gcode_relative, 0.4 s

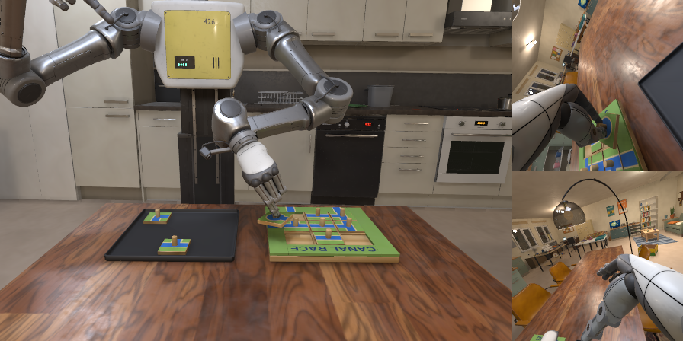R 594 -150 493, 22 75 -62, 98 -18 13, 104, tips 9 -10 133, 25 112 135, 7 113 135, -11 113 131. L 648 213 86, -3 46 -89, -98 -19 -6, 0, tips 17 -38 134, 17 -61 136, 7 -49 68, -11 -46 60. Camera 1333 140 351, -97 5 -25, 5 100 1

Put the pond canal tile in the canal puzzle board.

T1 G91 G1 X0.1 Y-0.3 Z-0.1
T2 G91 G1 X7.2 Y31.6 Z-7.7 A0.9 B0.1 C16.4 S0.2
